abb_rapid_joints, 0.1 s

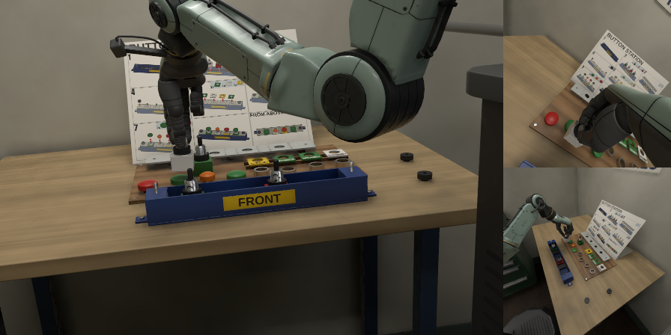R joints -35 15 101 -22 -84 34, 602 283 106, 1 1 -100, 100 -6 1, 11, tips 20 39 149, 31 68 150, 8 70 150, -13 50 70. Torso joints 746. Base. Camera -371 326 331, 94 -16 -29, -19 -98 -7
MoveAbsJ [-35.1,15.4,100.5,-22.5,-84.5,34.3], vmax, fine, tool0;
g_MoveTo 11.4;
Set_thumb [20.1,38.7,148.6];
Set_index [30.7,68.5,149.7];
Set_middle [7.5,69.9,150.1];
Set_ring [-13.3,49.7,70.0];
Set_torso [746.4];
Set_base [0.0,0.0,0.0];

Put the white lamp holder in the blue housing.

MoveAbsJ [-35.3,9.2,110.2,-22.5,-88.3,32.9], vmax, fine, tool0;
g_MoveTo 0.0;
Set_thumb [21.1,57.3,142.7];
Set_index [29.1,60.9,146.8];
Set_middle [6.9,59.2,145.4];
Set_ring [-13.2,50.4,67.9];
Set_base [-0.3,0.0,0.0];
